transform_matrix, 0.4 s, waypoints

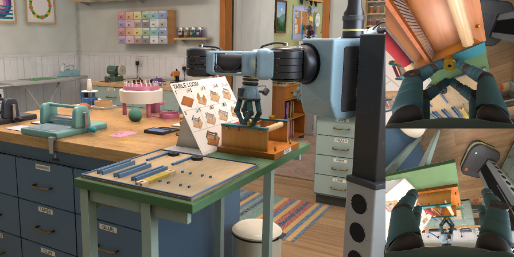R 521 -262 188, -14 46 -88, -95 -30 0, 112, tips 19 -66 131, 19 66 131, -19 66 131, -19 -66 131. L 428 122 132, -1 9 -100, -100 -8 0, 18, tips 19 17 130, 19 -18 131, -19 -6 127, -19 5 127. Base. Camera -1029 1111 435, 87 -46 -18, -46 -89 0
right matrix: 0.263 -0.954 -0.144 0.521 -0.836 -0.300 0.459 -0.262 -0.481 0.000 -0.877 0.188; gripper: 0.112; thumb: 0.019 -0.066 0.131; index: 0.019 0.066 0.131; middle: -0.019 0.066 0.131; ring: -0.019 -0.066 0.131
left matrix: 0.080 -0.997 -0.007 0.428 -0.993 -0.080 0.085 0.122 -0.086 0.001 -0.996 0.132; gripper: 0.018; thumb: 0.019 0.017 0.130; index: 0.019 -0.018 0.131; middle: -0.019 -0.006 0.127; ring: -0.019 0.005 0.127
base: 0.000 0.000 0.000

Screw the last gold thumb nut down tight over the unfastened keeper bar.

right matrix: 0.263 -0.954 -0.145 0.521 -0.836 -0.300 0.459 -0.261 -0.481 0.001 -0.877 0.188
left matrix: -0.777 -0.626 0.065 0.444 -0.624 0.780 0.055 0.115 -0.084 0.002 -0.996 0.131; gripper: 0.004; thumb: 0.019 0.002 0.124; index: 0.019 0.004 0.121; middle: -0.019 0.004 0.122; ring: -0.019 -0.004 0.122
